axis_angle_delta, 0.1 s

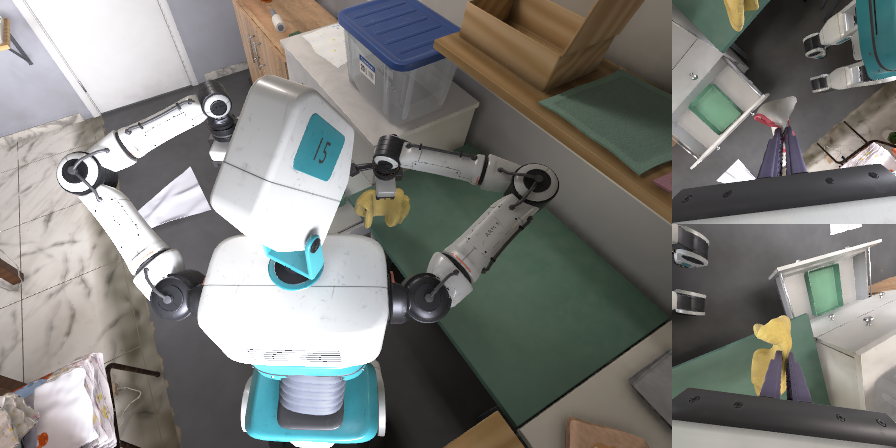R 449 -181 627, 34 1 -94, 94 4 34, 9. L 405 191 725, 1 0 -100, -100 9 -1, 6. Base. Camera -258 -106 1452, 58 5 -81, 3 -100 -4

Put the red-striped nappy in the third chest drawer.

right position: 0.0 0.1 0.0; rotation: -0.89 -0.28 0.36 0.1; gripper: 0.5
left position: 0.0 0.0 0.0; gripper: 0.7
base: 0.8 0.0 3.2
